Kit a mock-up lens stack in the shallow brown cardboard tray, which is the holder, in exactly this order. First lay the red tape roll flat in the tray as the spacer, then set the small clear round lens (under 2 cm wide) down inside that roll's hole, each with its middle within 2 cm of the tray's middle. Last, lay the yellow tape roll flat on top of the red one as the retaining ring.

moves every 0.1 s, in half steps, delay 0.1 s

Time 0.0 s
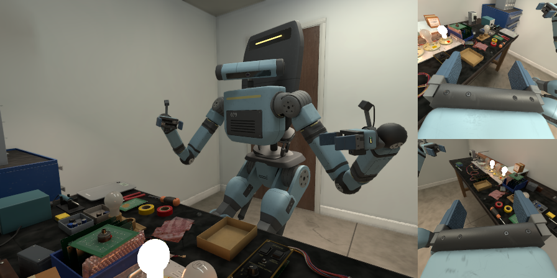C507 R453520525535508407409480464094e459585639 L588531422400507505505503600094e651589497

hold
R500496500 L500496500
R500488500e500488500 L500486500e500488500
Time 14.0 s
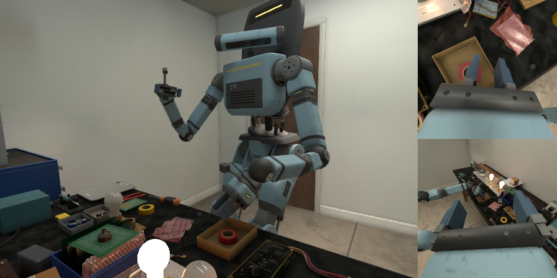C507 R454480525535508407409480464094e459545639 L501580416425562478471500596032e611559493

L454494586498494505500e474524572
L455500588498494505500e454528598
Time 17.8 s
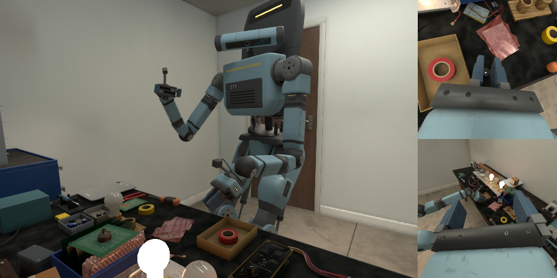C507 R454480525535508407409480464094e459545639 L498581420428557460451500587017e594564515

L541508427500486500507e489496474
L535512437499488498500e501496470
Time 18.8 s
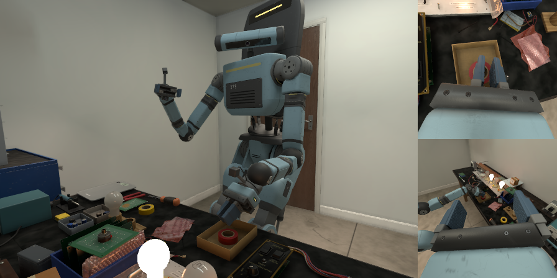C507 R454480525535508407409480464094e459545639 L507583405433557453443500582024e592563511

L485494519500512491500
L489500514498520483500
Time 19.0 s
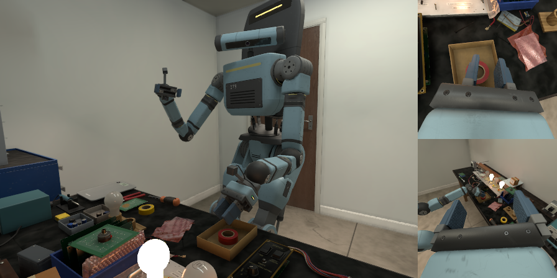C507 R453480525535507407409480464094e459545639 L505581408433559455445501584032e592563510

L493502513500524478500
L493502513500528478500
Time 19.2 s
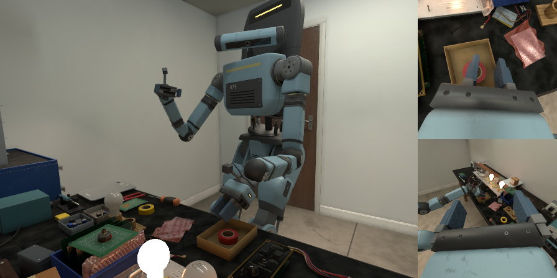C507 R453480525535508407409480464094e459545639 L504582409434563460452505588032e593563507

L493502513500528478500
L495504512499528476500
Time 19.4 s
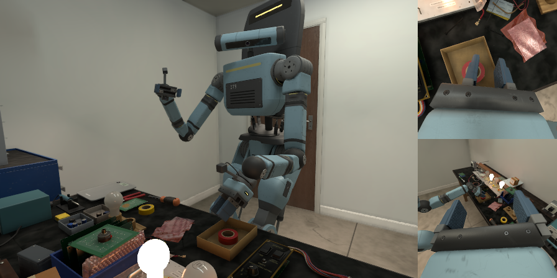C507 R453480525535508407409480464094e459545639 L503582410435569467463509592032e595562502

L495504512499528476500
L495502512502528477500e510486454
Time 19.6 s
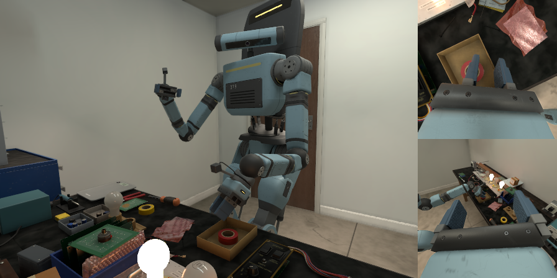C507 R453480525535508407409480464094e459545639 L502582412439575473474513596032e596561498

L497502511502528477500e509484453
L498502510499528476500
